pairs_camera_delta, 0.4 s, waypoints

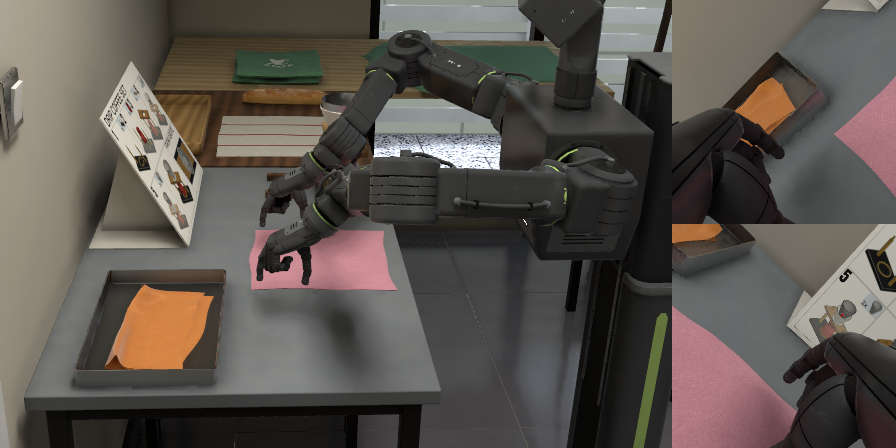R -104 -1 1829, -12 91 40, -99 -9 -8, 45, tips 13 0 105, 13 78 106, 6 36 63, -8 34 56, -18 33 50. L -92 91 1618, -12 91 40, 99 9 8, 44, tips 12 0 104, 13 -78 105, 5 -36 62, -8 -34 55, -18 -32 50. Base. Camera 795, 2 -91 -41

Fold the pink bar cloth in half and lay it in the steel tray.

R: position x=+68 y=-4 z=+73 rotation rx=+0.2 ry=+2.7 rz=-4.7 grip=-1 thumb thumb_x=+0 thumb_y=+0 thumb_z=+0 index index_x=+0 index_y=+0 index_z=+0 middle middle_x=+0 middle_y=+0 middle_z=+0 ring ring_x=+0 ring_y=+0 ring_z=+0 little little_x=+0 little_y=+0 little_z=+0 | L: position x=+65 y=-4 z=+71 rotation rx=+0.0 ry=+3.0 rz=-4.8 thumb thumb_x=+0 thumb_y=+0 thumb_z=+0 index index_x=-1 index_y=-1 index_z=+0 middle middle_x=+0 middle_y=+0 middle_z=+0 ring ring_x=+0 ring_y=+0 ring_z=-1 little little_x=+0 little_y=+0 little_z=+0 | base forward=+0 left=+0 turn_left=+0.0
